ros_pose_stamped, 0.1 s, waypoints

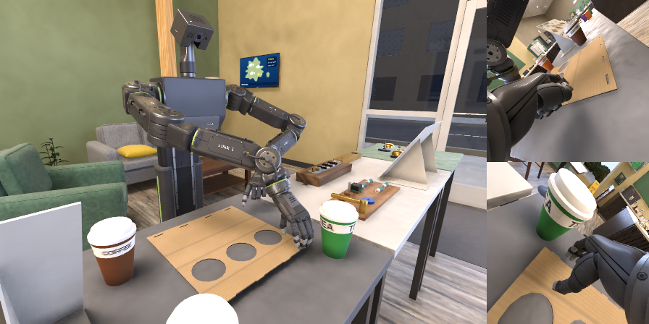R 675 -10 42, -5 0 -100, 99 13 -5, 52, tips 13 7 105, 18 71 105, 4 71 105, -11 72 102, -24 74 92. L 434 43 29, 16 -25 -96, -52 80 -29, 0, tips 28 -67 79, 24 -93 101, 5 -33 58, -8 -31 52, -18 -31 51. Base. Camera 1048 -441 387, -78 57 -26, 59 81 0
right_pose: {position: {x: 0.6750, y: -0.0099, z: 0.0424}, orientation: {x: -0.660, y: -0.751, z: 0.017, w: 0.016}}
right_gripper: {position: 0.0515}
right_thumb: {thumb_x: 0.0126, thumb_y: 0.0070, thumb_z: 0.1046}
right_index: {index_x: 0.0176, index_y: 0.0711, index_z: 0.1055}
right_middle: {middle_x: 0.0037, middle_y: 0.0712, middle_z: 0.1052}
right_ring: {ring_x: -0.0106, ring_y: 0.0723, ring_z: 0.1019}
right_little: {little_x: -0.0235, little_y: 0.0738, little_z: 0.0920}
left_pose: {position: {x: 0.4339, y: 0.0431, z: 0.0288}, orientation: {x: -0.281, y: 0.948, z: -0.142, w: 0.043}}
left_gripper: {position: 0.0000}
left_thumb: {thumb_x: 0.0281, thumb_y: -0.0672, thumb_z: 0.0788}
left_index: {index_x: 0.0245, index_y: -0.0934, index_z: 0.1014}
left_middle: {middle_x: 0.0048, middle_y: -0.0330, middle_z: 0.0579}
left_ring: {ring_x: -0.0084, ring_y: -0.0310, ring_z: 0.0520}
left_little: {little_x: -0.0183, little_y: -0.0307, little_z: 0.0505}
base: {forward: 0.0000, left: 0.0000, turn_left: 0.000}

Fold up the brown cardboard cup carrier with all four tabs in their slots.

right_pose: {position: {x: 0.6747, y: -0.0104, z: 0.0433}, orientation: {x: -0.661, y: -0.750, z: 0.015, w: 0.015}}
right_gripper: {position: 0.0518}
right_thumb: {thumb_x: 0.0126, thumb_y: 0.0080, thumb_z: 0.1046}
right_index: {index_x: 0.0176, index_y: 0.0713, index_z: 0.1055}
right_middle: {middle_x: 0.0037, middle_y: 0.0714, middle_z: 0.1052}
right_ring: {ring_x: -0.0106, ring_y: 0.0713, ring_z: 0.1019}
right_little: {little_x: -0.0229, little_y: 0.0746, little_z: 0.0920}
left_pose: {position: {x: 0.4351, y: 0.0447, z: 0.0268}, orientation: {x: -0.278, y: 0.950, z: -0.138, w: 0.041}}
left_thumb: {thumb_x: 0.0279, thumb_y: -0.0656, thumb_z: 0.0799}
left_index: {index_x: 0.0245, index_y: -0.0931, index_z: 0.1013}
left_middle: {middle_x: 0.0049, middle_y: -0.0333, middle_z: 0.0540}
left_ring: {ring_x: -0.0083, ring_y: -0.0311, ring_z: 0.0506}
left_little: {little_x: -0.0185, little_y: -0.0310, little_z: 0.0460}
base: {forward: 0.0001, left: 0.0006, turn_left: 0.000}
